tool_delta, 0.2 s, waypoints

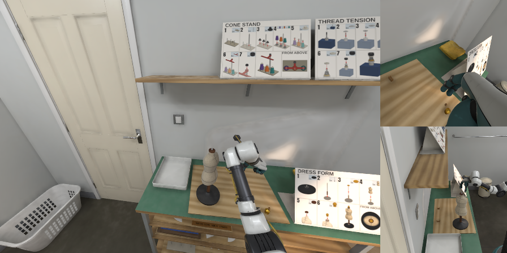R 314 504 501, -8 97 22, 97 2 26, 71, tips 15 4 124, 24 90 125, 6 90 125, -10 40 66, -21 39 59. Base. Camera 789, 0 44 90, 100 0 0

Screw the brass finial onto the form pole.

R478511534498504518491t500504500i500495500m500495500r500500499l500500500 B500500500
